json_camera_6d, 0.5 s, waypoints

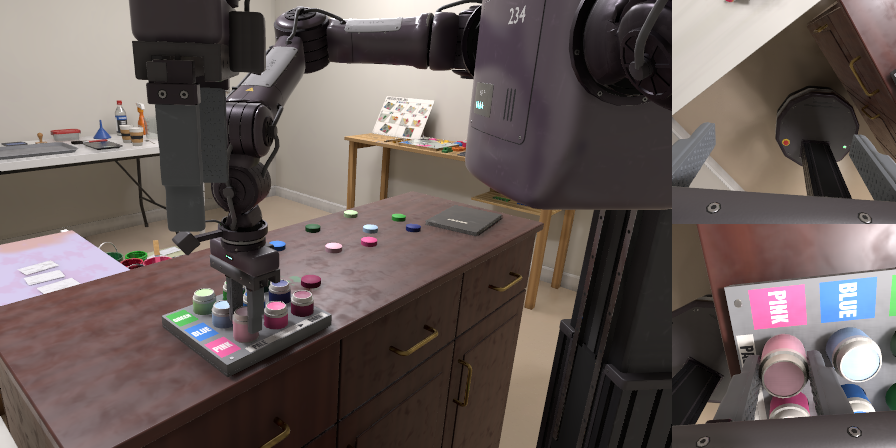R -137 143 740, -4 95 32, -71 -25 66, 37. L -94 -27 343, -3 95 32, -10 -32 94, 110. Base. Camera 429, 3 -95 -32
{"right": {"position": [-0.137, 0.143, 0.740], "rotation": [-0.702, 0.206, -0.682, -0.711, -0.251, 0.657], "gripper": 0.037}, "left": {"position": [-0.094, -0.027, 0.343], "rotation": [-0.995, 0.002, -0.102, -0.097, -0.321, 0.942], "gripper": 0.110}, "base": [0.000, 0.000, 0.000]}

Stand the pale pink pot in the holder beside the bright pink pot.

{"right": {"position": [-0.138, 0.155, 0.744], "rotation": [-0.702, 0.204, -0.683, -0.712, -0.251, 0.656], "gripper": 0.000}, "left": {"position": [-0.094, -0.027, 0.343], "rotation": [-0.995, 0.002, -0.102, -0.097, -0.322, 0.942], "gripper": 0.110}, "base": [0.000, 0.000, 0.000]}
